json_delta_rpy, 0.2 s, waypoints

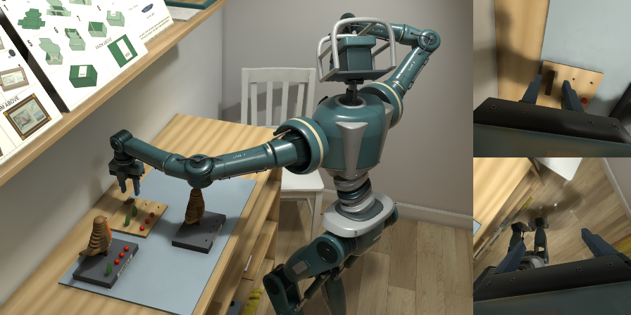R 287 -302 1187, 0 0 -100, 0 -100 0, 110. L 490 577 923, 3 -7 -100, -87 -50 1, 41. Base. Camera -827 1312 1979, 62 -58 -53, -68 -74 2

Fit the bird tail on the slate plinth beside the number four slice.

{"right": {"position": {"x": -0.1, "y": -0.1, "z": 0.1}}, "left": {"position": {"x": 1.1, "y": 0.8, "z": -7.0}, "rotation": {"roll": 0.3, "pitch": -0.3, "yaw": 0.0}}, "base": {"forward": 0.1, "left": 0.0, "turn_left": 0.0}}
